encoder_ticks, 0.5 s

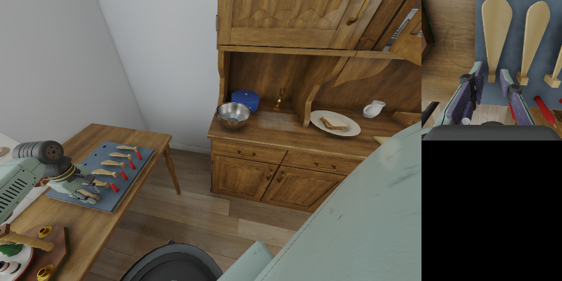R joints -72 94 90 99 86 90 104, 707 193 59, 0 -1 -100, 75 -66 0, 28. Torso joints 602. Base. Head -35 43. Camera 224 -47 596, 60 -42 -68, -57 -82 0
1233,3117,3070,3177,3023,3068,3231,28,602,0,0,2048,1654,2537

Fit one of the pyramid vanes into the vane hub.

1233,3116,3071,3177,3024,3067,3232,10,602,0,0,2048,1654,2537
